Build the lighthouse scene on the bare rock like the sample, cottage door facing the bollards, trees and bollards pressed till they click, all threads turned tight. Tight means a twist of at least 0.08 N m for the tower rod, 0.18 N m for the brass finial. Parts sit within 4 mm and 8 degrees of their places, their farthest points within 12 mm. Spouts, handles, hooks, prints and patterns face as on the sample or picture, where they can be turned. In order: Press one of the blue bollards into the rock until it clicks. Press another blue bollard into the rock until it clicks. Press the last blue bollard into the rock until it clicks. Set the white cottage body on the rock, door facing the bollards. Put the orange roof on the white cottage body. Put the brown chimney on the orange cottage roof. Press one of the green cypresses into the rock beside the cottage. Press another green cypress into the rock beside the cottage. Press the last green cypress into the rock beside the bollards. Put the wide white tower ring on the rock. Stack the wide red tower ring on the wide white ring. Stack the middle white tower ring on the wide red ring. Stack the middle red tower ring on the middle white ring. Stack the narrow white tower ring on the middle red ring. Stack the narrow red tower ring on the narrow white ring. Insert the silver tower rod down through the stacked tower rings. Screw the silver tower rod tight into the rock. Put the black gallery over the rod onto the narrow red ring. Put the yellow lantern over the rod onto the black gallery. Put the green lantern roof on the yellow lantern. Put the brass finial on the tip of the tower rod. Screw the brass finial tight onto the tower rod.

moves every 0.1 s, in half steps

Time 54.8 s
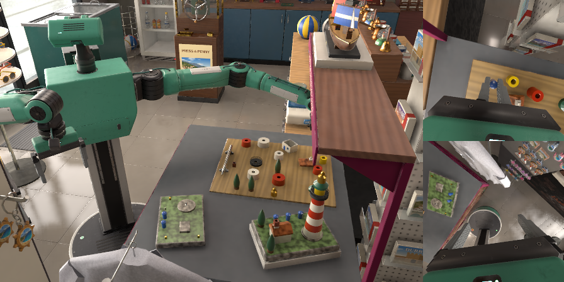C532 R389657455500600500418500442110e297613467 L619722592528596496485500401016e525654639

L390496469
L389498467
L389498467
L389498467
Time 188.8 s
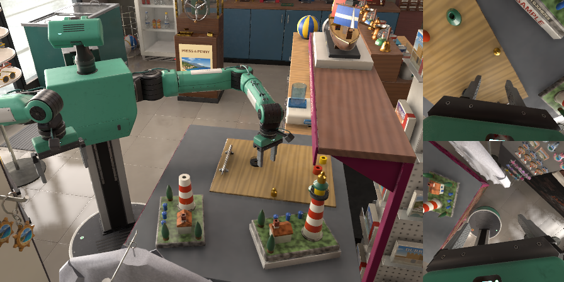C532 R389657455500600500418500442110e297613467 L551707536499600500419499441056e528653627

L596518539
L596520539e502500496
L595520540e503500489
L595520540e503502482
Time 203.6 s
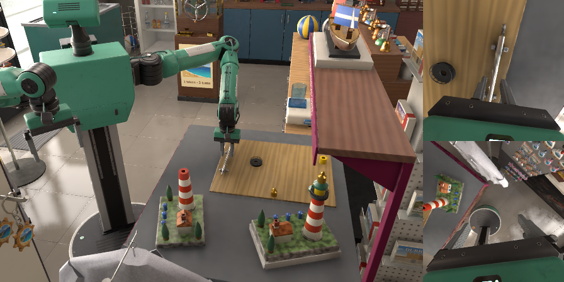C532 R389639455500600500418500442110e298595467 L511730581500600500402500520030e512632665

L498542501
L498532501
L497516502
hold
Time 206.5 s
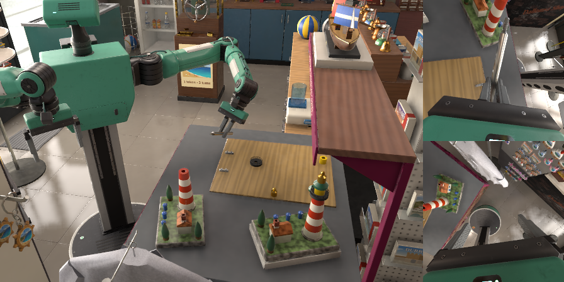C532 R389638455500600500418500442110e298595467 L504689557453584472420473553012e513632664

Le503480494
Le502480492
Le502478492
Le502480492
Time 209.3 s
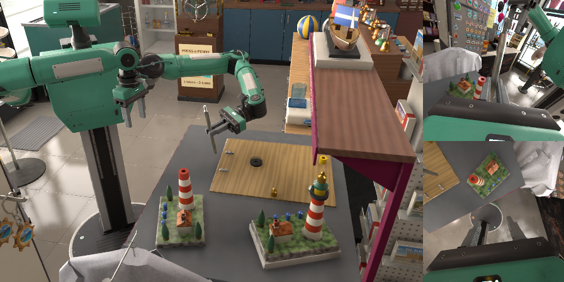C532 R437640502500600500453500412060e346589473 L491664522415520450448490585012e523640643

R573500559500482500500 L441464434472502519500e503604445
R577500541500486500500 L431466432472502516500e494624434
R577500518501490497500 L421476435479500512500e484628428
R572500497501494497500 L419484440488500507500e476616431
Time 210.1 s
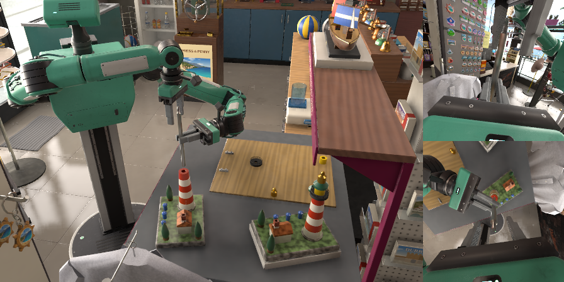C532 R468640504500600500462500407060e375593488 L468658501414500450450500586012e518679620

R522498490
hold
hold
hold
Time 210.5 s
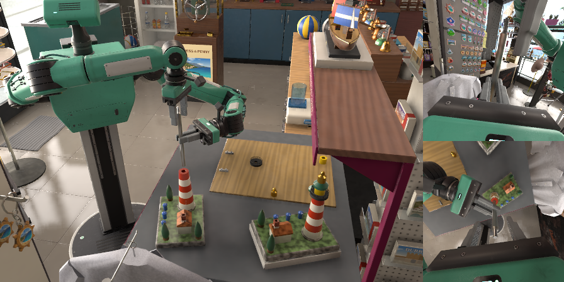C532 R470640503500600500462500407060e378594490 L467658501414500450450500586012e518679620

L497498502
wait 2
R498496501 L497498502
hold
R497498502 L497498502
hold
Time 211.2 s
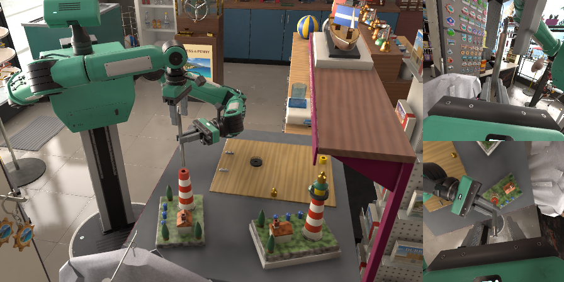C532 R470640503500600500462500407060e378594490 L467658502414500450450500586012e518679620

L497498502
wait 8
R493498500499500498470
R492500498496500498500
hold
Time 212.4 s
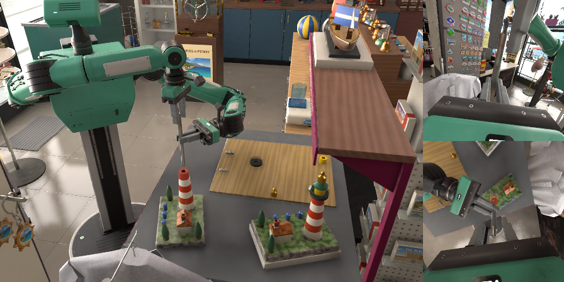C532 R469640503501600499462499408030e377594489 L467658502414500450450500586012e518679620

hold
R497498502
R497498502500500500470
hold
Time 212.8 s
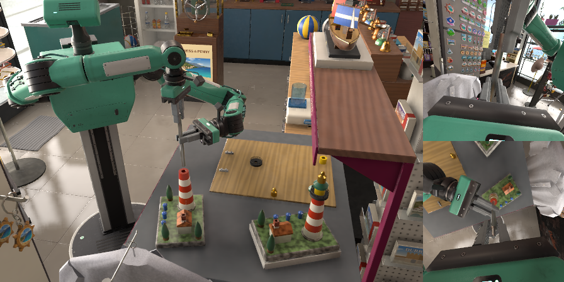C532 R469640503501600498462499408013e377594489 L467658502414500450450500586012e518679620

hold
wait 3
L497498502500498500528
hold
hold
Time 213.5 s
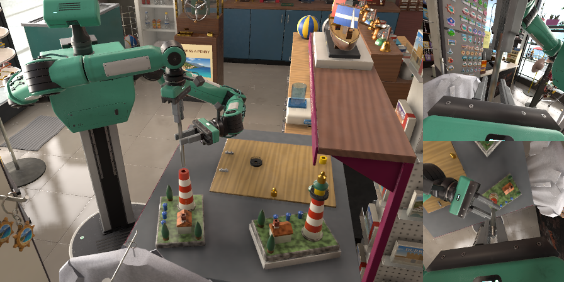C532 R469640503501600498462499408013e377594489 L467658502414500449449500586038e518679621

hold
L508498507
L526498517e493514511
L550498534e483526519
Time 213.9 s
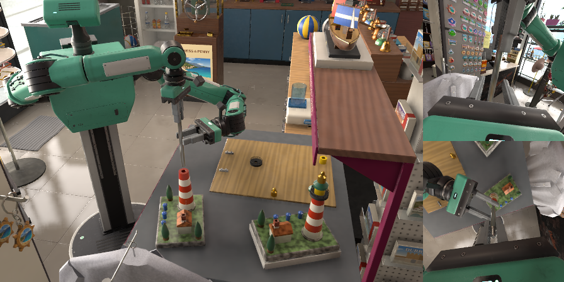C532 R469640503501600498462499408013e377594489 L470658503414500449449500586040e518679622

L572500549499502498500e482524529
L586504557501502495500e487514533
L587514563506500490500e497492539
L581524564511500482500e507464549
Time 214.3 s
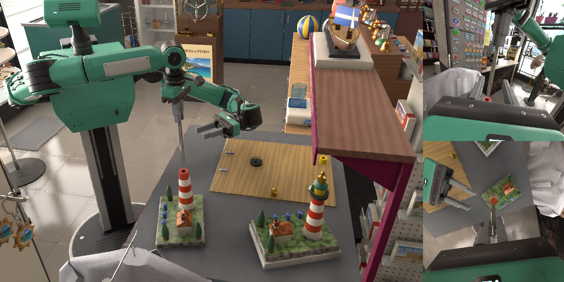C532 R469640503501600498462499408013e377594489 L488660515414504449449500586040e515681630

L575534565516500475500e514440552
L565540564519500468500e515432549
L553544560518500467500e513434543
L544544556519502466500e510436538
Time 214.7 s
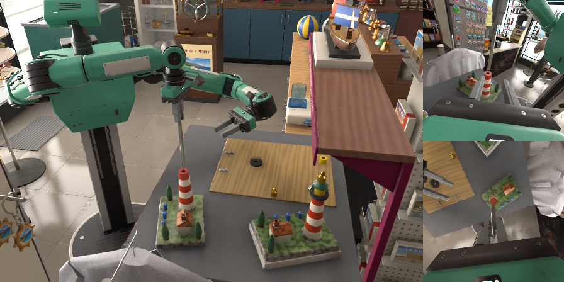C532 R469640503501600498462499408013e377594489 L503669528418528451449500586040e518668642

L539544551520502467500e507440533
L536544551519500466500
L536546551519500466500
L536544551519500466500
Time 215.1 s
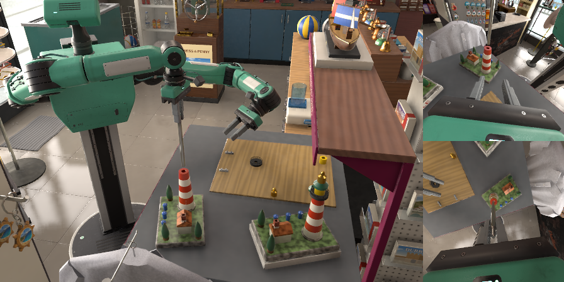C532 R469640503501600498462499408013e377594489 L512679539428554457449500586040e518657649

L536544551519500466500
L536542551519500466500
L539542551520500467500
L539542551520500467500e494492517
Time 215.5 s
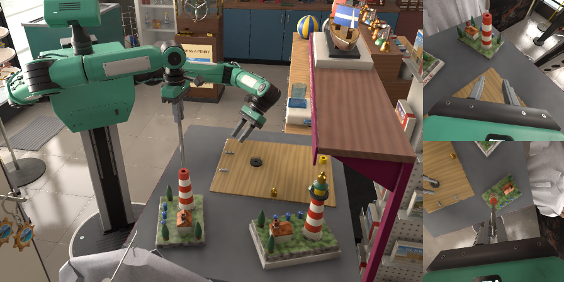C532 R469640503501600498462499408013e377594489 L521688550444575466449500586040e515659653

L539542551519500466500e493488520
L539540551519500466500e492492518
L539538551519500466500
L539538551519500466500
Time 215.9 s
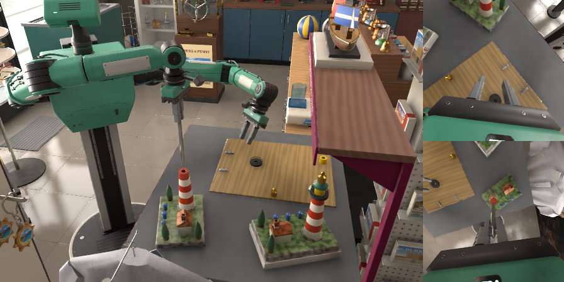C532 R469640503501600498462499408013e377594489 L530698561465591479449500586040e513659658

L541538550519500466500
L541538550520500467500
L539538551520500467500
L536532546517500469500
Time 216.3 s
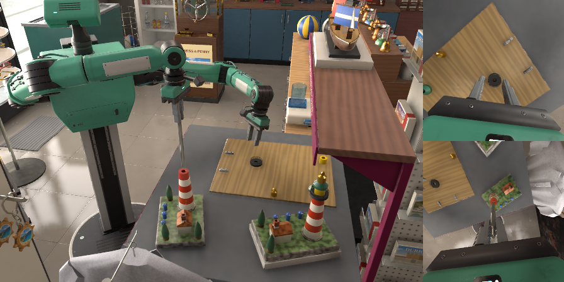C532 R469640503501600498462499408013e377594489 L539707572488599493449500586040e510661662

L528522537512500477500
L516514523508500486500
L506504510505500493500
hold
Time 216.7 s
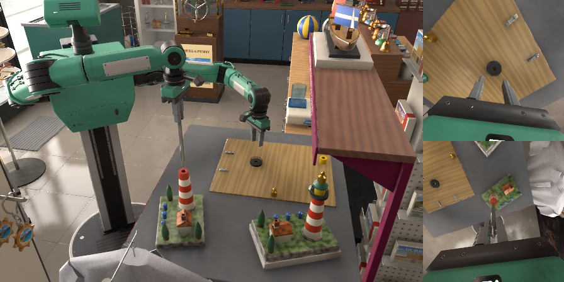C532 R469640503501600498462499408013e377594489 L543710578500600500449500586040e509662664

hold
hold
hold
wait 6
R496504498503500501500
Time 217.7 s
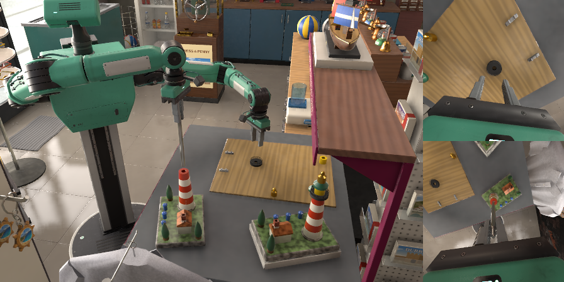C532 R469640503501600499462499407013e377594489 L543710578500600500449500586040e509661664

R497510495
R498508497501500502500 L497496499
R497502499
hold
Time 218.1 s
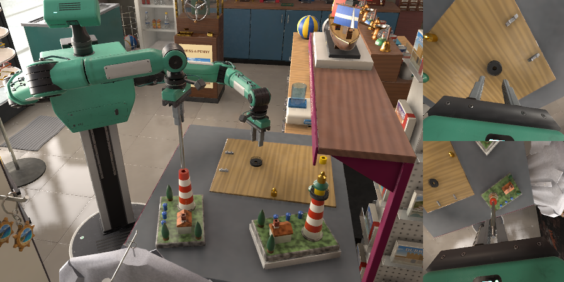C532 R470642502500600500462500407013e377595489 L543710578500600500449500586040e509661663

R497498502 L497498502
hold
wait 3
R497506502
R497516502
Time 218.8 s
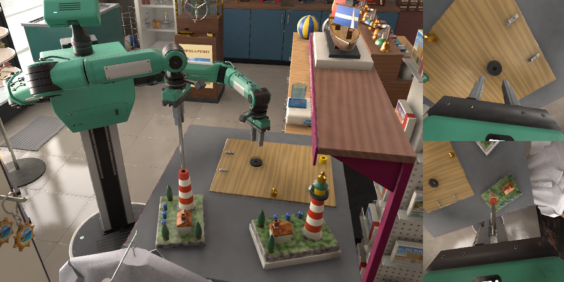C532 R470643502500600500462499407013e377596489 L543710578500600500449500586040e509661663

R497520502
R497518502
R497518499
R497520499
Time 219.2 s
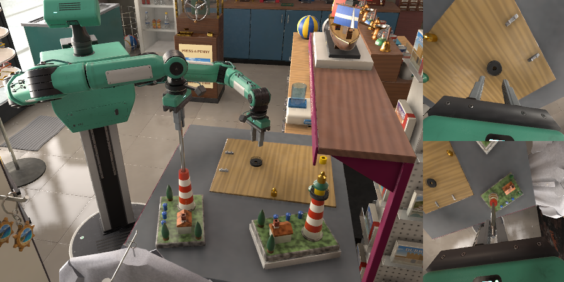C532 R470647502500600500462500407013e377598488 L543710578500600500449500586040e509661663

R497522502
R497520502
R496518500
R496514500
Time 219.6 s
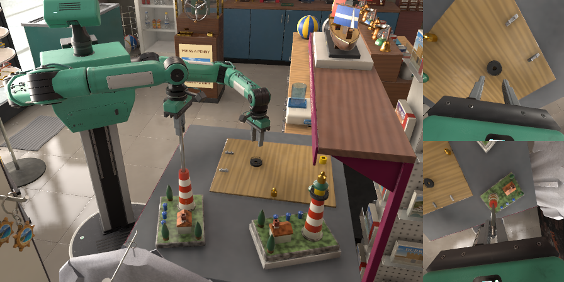C532 R470652502500600500462499407013e377600487 L543710578500600500449500586040e509661663

R497508502
hold
hold
hold
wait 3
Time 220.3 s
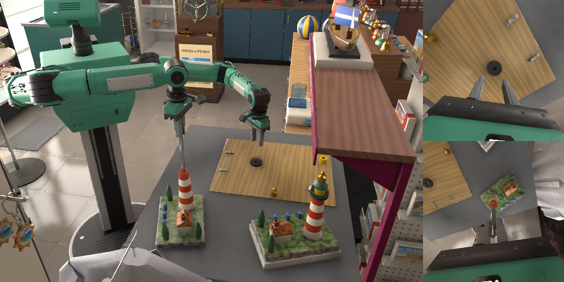C532 R470654502500600500462499407013e378601486 L543710578500600500449500586040e509661663

R498510501
R498522501
R497524502
R497520502e503508501
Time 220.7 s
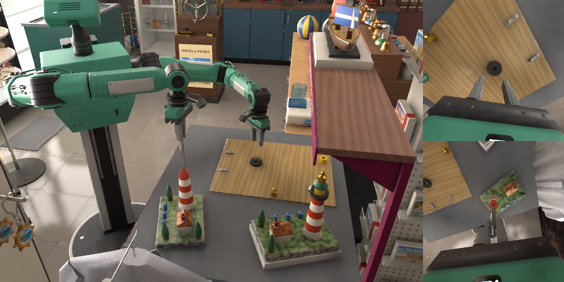C532 R470658502500600500462500407013e378603486 L543710578500600500449500586040e509661663

R497520502e506506503
R497522502
R497524502
R496524500
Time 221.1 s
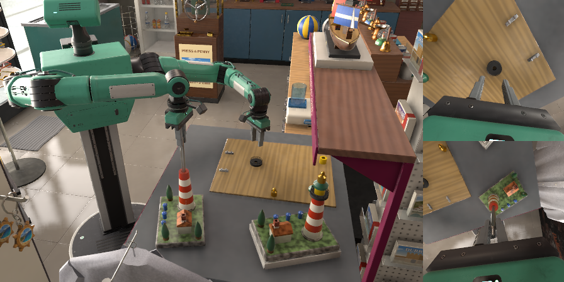C532 R470663502500600499462499407013e378605485 L543710578500600500449500586040e509661663

R497522502
R497516502
R497508502
hold
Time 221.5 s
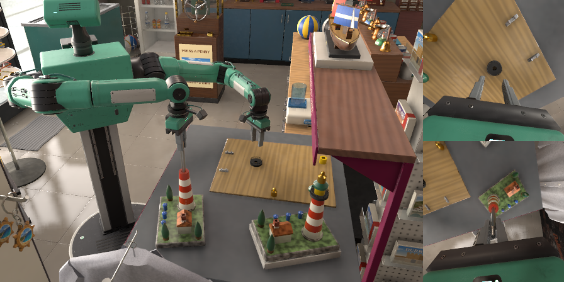C532 R470667502500600500462499407013e378607485 L543710578500600500449500586040e509661663

hold
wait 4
R497508502
R497520502
R498522501
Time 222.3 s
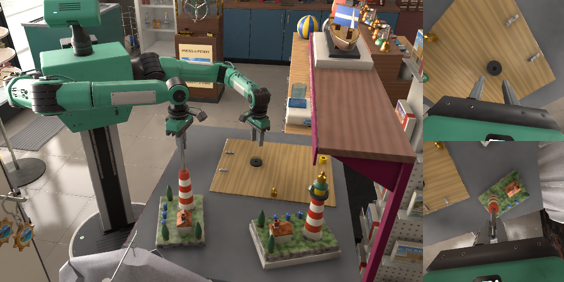C532 R470669502500600499462499407013e378608484 L543710578500600500449500586040e509661663

R498520501
R497518502
R496518500
R496520500
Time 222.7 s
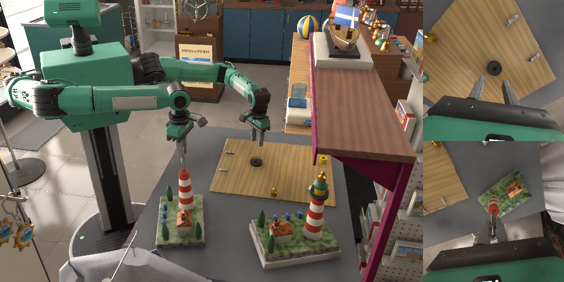C532 R470674502500600499462499407013e379610484 L543710578500600500449500586040e509661663

R497524502
R497522502
R498518501
R497516499
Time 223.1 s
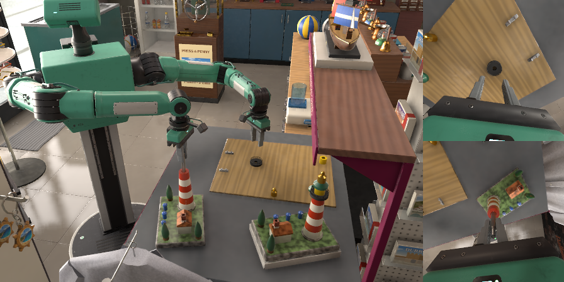C532 R470679502500600500462499407013e379613483 L543710578500600500449500586040e509661663

R496516500
R496516500
R496514500
R496514500
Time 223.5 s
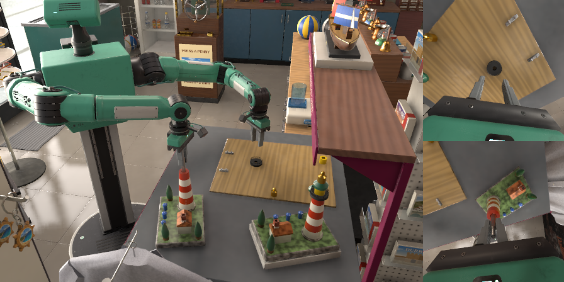C532 R470683502500600500462500407013e379615483 L543710578500600500449500586040e509661663

R497512499
R498506501
hold
R496500498
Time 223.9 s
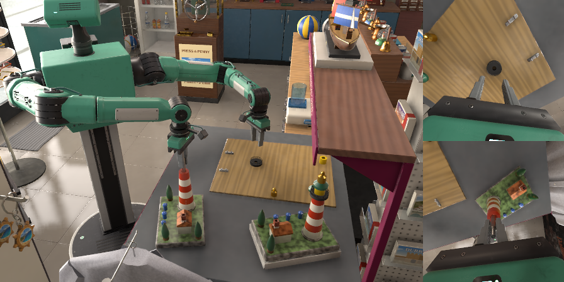C532 R470685502500600500462499407013e380616483 L543710578500600500449500586040e509661663

hold
R496500498500508500500
R496500498500546500500
R497500499500586500500e505486509
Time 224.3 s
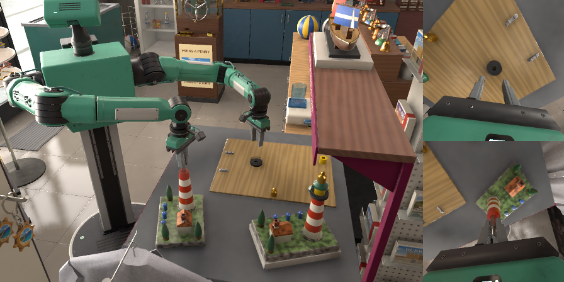C532 R470685502500600499443499418013e380616483 L543710578500600500449500586040e509661663

R497500499500604500500 Le503492501
R497500499500608500500
R497500499502610499500
R497500499502610499500
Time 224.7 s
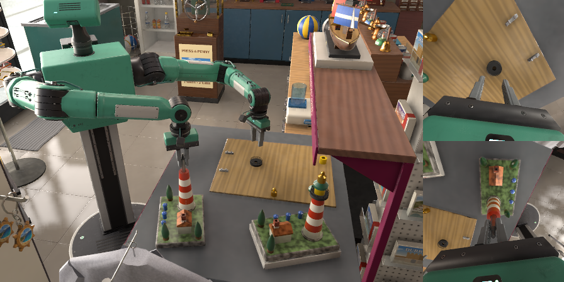C532 R470685502500600499401500484013e380612484 L543710578500600500449500586040e509661663

R497500499502610499500e507480512
R497500499500610500500
R497502499500610500500
R496502498500610500500
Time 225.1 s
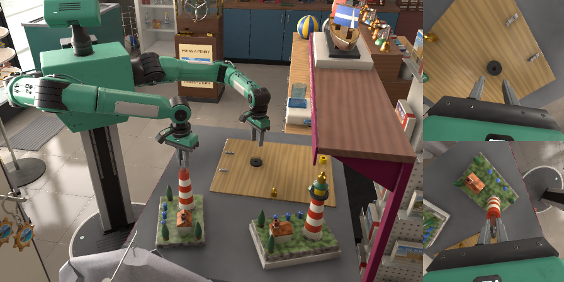C532 R470685502500600500420500560013e381607487 L543710578500600500449500586040e509661663

R496502498500608500500
R496502498500608500500
R496502500500610500500e509476520
R496502500501610502500
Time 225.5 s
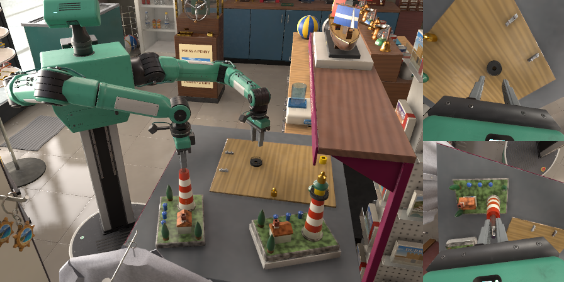C532 R470685502501600500488500599013e381602489 L543710578500600500449500586040e509661663

R496502500501608502500
R495502499501608502500e507498508
R496502500501610502500
R496502500501610502500e505508501
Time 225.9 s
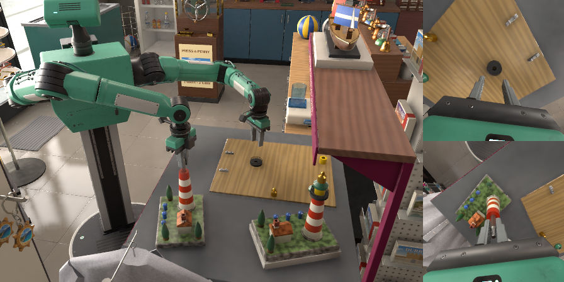C532 R470685502500600499563500578013e382599492 L543710578500600500449500586040e509661663

R496502500501610502500
R496502500503610501500e502512496
R496502500503608501500
R496502500503608501500e502512496
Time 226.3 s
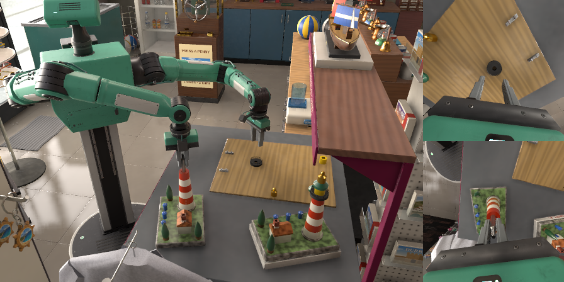C532 R470685502500600499600500509013e382599492 L543710578500600500449500586040e509660663

R496502500502610499500e503508498
R496502500502610499500e502512496
R496502500502610499500
R496502500502602499500
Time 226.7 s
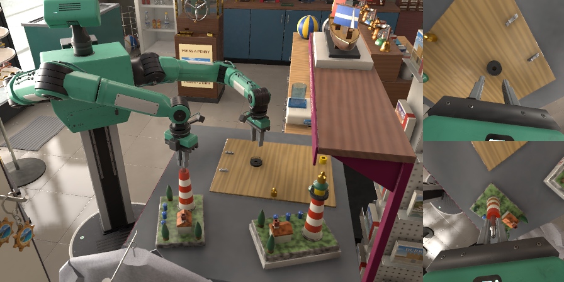C532 R470685502500600499575500434013e382598492 L543710578500600500449500586040e509661663

R496502500500564500500e507498508
R496502500500524500500
hold
hold
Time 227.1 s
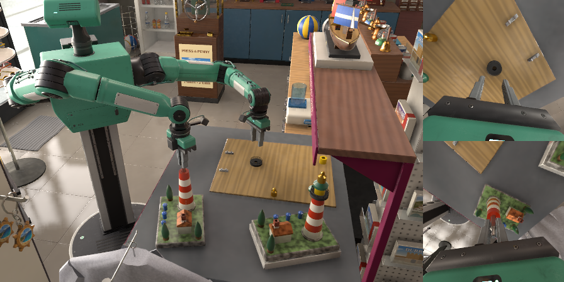C532 R470685502500600500562499421013e382597493 L543710578500600500449500586040e509661663

R496502500500500500515
hold
hold
hold
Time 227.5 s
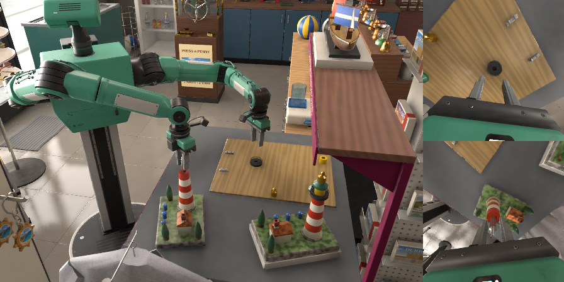C532 R470686502500600500562500421028e382598493 L543710578500600500449500586040e509661663

R498496501500494500500
R498498501500456500500
R497498502500414500500
R496498500499396498500
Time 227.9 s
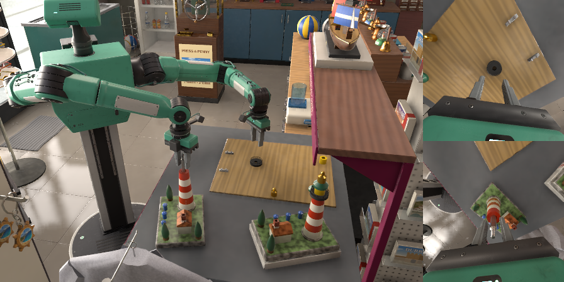C532 R470685502500600500589500453028e382600491 L543710578500600500449500586040e509661664

R497498499499392498500
R497498502500392500500
R497498502499392498500
R498498501499392498500
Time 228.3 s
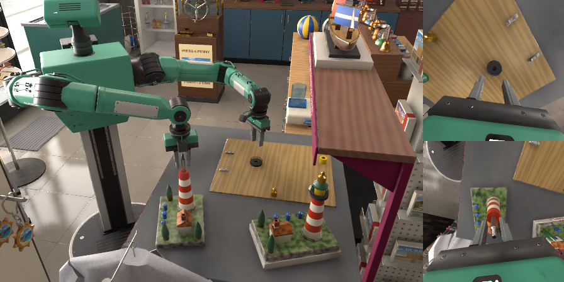C532 R470685502500600500595500532028e381606487 L543710578500600500449500586040e509661664

R498498501499392498500
R497498502500392500500
R496498500500392500500e502518496
R498498501499392498500
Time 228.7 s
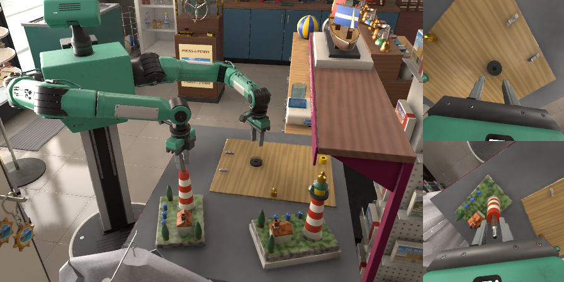C532 R470685501500600500543500590028e380610485 L543710578500600500449500586040e509661664

R497498502499392498500
R497498502499392498500
R497498499499392498500
R497498499499392498500
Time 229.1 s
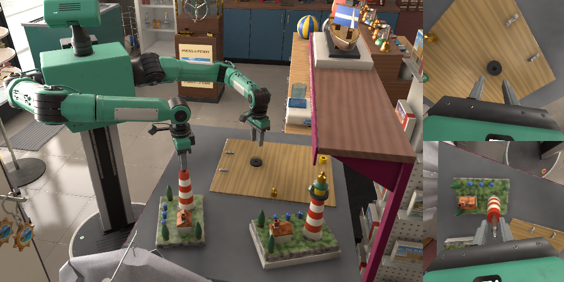C532 R470685502500600500465501594028e379614483 L543710578500600500449500586040e509661664

R497498502500392500500
R497498502500390500500
R497498502499390498500
R497498502499392498500
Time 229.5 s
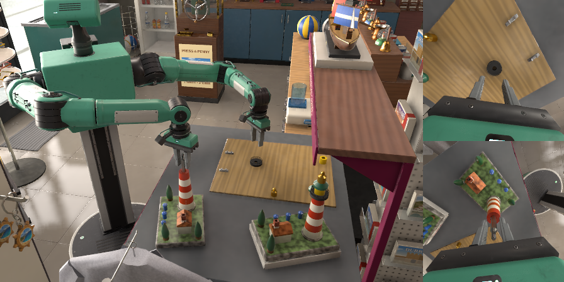C532 R470686502500600500408500539028e379618482 L543710578500600500449500586040e509661664

R497498499497392499500
R498498501498392501500e507508505
R497498502500392500500
R497498502500392500500
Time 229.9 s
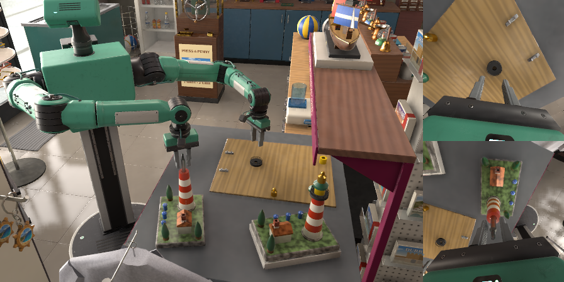C532 R470685502500600500408500461028e379620482 L543710578500600500449500586040e509661664

R496498500499392498500
R498498501499392498500
R498498501500398500500
R497498502500436500500
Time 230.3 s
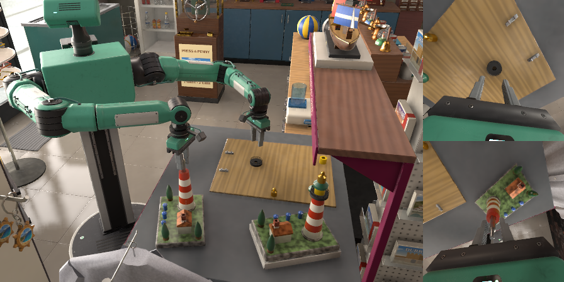C532 R470686502500600500460500408028e379623481 L543710578500600500449500586040e509661664

hold
hold
R497498499500500500500
hold
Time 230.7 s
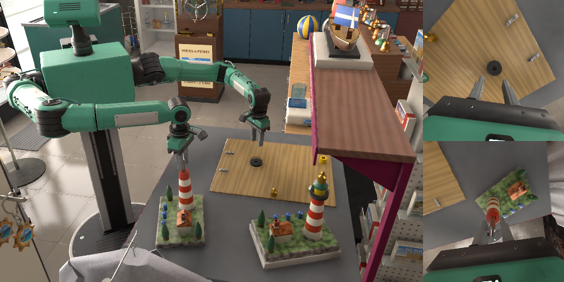C532 R470686502500600500463500407028e379623481 L543710578500600500449500586040e509661664

hold
R498498504
R499496505500500500472
hold
hold
